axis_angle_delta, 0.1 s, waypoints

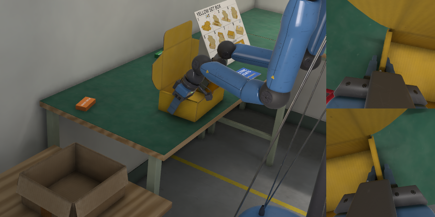R 500 -115 26, 40 -10 -91, -5 -99 9, 23. L 502 142 26, 40 9 -91, 3 -100 -9, 23. Base. Camera -257 1597 870, 43 -78 -46, -85 -52 8

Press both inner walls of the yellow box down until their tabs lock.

right position: 0.2 0.1 0.8; rotation: 0.88 -0.29 0.37 5.7; gripper: 3.1
left position: 0.2 -0.2 0.8; rotation: -0.89 -0.27 -0.37 5.5; gripper: 3.4
base: 0.0 0.0 0.0
